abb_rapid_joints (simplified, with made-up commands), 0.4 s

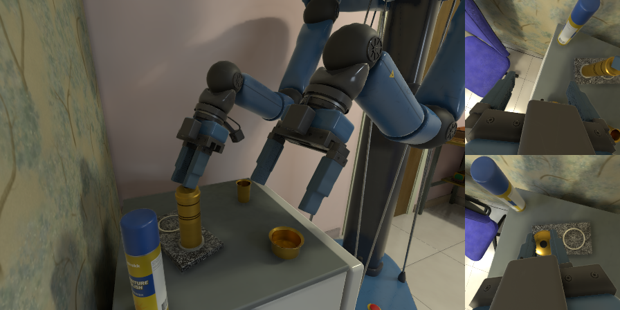R joints -13 31 79 -2 -78 3, 712 -77 170, 53 9 -85, 17 -99 0, 28. L joints -10 23 100 -2 -91 3, 650 119 207, 52 -6 -85, -12 -99 0, 94. Torso joints 654. Base. Camera 897 313 361, -59 -74 -32, -78 62 -1
T_ROB_R: MoveAbsJ [-13.1,30.8,79.4,-2.1,-78.1,3.2], v10, fine, tool0;
T_ROB_R: g_MoveTo 27.7;
T_ROB_L: MoveAbsJ [-10.3,22.6,100.1,-1.8,-90.9,3.1], v10, fine, tool0;
T_ROB_L: g_MoveTo 93.7;
Set_torso [654.3];
Set_base [0.0,0.0,0.0];

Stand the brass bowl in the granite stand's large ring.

T_ROB_R: MoveAbsJ [-13.5,28.7,86.8,-1.8,-83.3,2.5], v80, fine, tool0;
T_ROB_L: MoveAbsJ [-10.4,22.6,100.2,-1.8,-91.0,3.1], v10, fine, tool0;
Set_base [0.1,-0.1,0.0];
